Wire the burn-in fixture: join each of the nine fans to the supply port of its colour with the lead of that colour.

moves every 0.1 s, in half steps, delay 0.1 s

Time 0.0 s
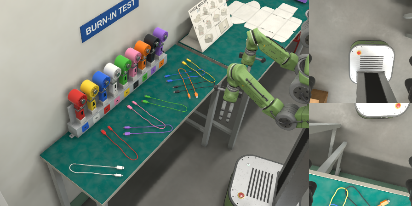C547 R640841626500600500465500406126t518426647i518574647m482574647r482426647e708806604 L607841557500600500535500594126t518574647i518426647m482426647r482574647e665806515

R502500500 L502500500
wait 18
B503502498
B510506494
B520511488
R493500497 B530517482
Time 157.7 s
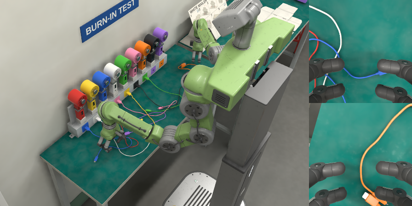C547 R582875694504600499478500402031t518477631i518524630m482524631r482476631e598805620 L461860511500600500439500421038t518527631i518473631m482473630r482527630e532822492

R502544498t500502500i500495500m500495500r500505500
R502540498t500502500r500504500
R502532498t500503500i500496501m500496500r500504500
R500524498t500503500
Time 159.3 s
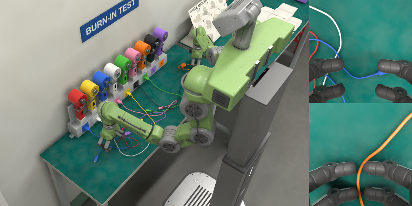C547 R582888695503600499478500402005t518489631i518510631m482510630r482490630e598807622 L461860511500600500439500421038t518527631i518473631m482473630r482527630e532822492

Rt500504500i500497500m500496501r500504501
Rt500504500i500500499m500496501r500505501
R502502500t500504500i500500499m500495500r500505500
R502498498t500504500m500494500r500506500
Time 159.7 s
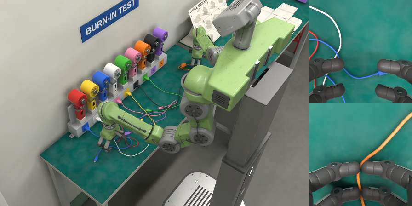C547 R582888694503600500478500402000t518493631i518509631m482508631r482492631e598807622 L461860511500600500439500421038t518527631i518473631m482473630r482527630e532822492

R502492498t500504500m500498499r500502499
R502482498t500500499i500498499m500497498r500503498
R502478498t500502498i500494498m500493496r500507496
Rt500504496i500491495m500490494r500510494
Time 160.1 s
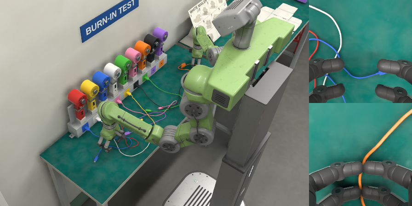C547 R583885695503600499478500402000t518496631i518510631m482508632r482493632e598807621 L461860512500600500439500421038t518527631i518473631m482473630r482527630e532822492

Rt500506496i500490494m500488493r500512493
hold
hold
R506498497500502500500
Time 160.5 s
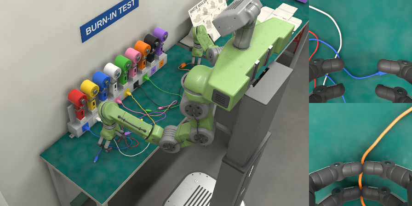C547 R583885694503600499478500402000t518496630i518509631m482507632r482493632e598807621 L462860511500600500439500421038t518527631i518473631m482473630r482527630e532822492

R513498493500504500500
R526498487500510500500
R539500482500516500500
R547502481500522500500
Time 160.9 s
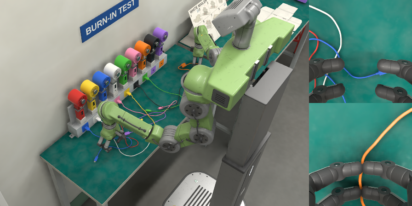C547 R586885693503600499473500404000t518496630i518509631m482507632r482493632e601809618 L461860511500600500439500421038t518527631i518473631m482473630r482527630e532822492

R549504482500524500500
R548504485500522500500
R542506488500520500500
R531504492500514500500
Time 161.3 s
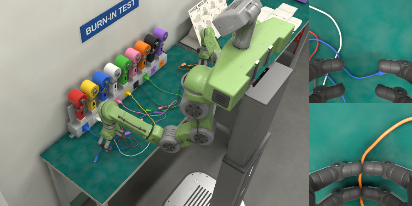C547 R596886690503600499458500409000t518496630i518509631m482507632r482493632e605812615 L462860511500600500439500421038t518527631i518473631m482473630r482527630e532822492

R519502494t500505497i500491495m500489493r500511493
R509504496t500499499i500497497m500496496r500504496
R504508497t500487500i500509499m500509498r500490498
Rt500478502i500517500m500518499r500481499
